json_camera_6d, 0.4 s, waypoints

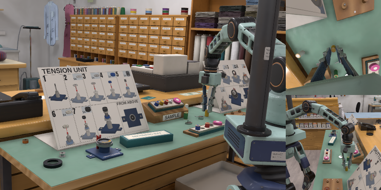R 326 65 1668, -5 98 19, 68 18 -71, 22. Base. Camera 410, 5 -98 -19
{"arm": {"position": [0.326, 0.065, 1.668], "rotation": [0.732, -0.093, 0.675, 0.679, 0.175, -0.713], "gripper": 0.022}, "base": [0.000, 0.000, 0.000]}

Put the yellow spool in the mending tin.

{"arm": {"position": [0.326, 0.065, 1.668], "rotation": [0.732, -0.094, 0.675, 0.679, 0.176, -0.713], "gripper": 0.009}, "base": [0.000, 0.000, 0.000]}
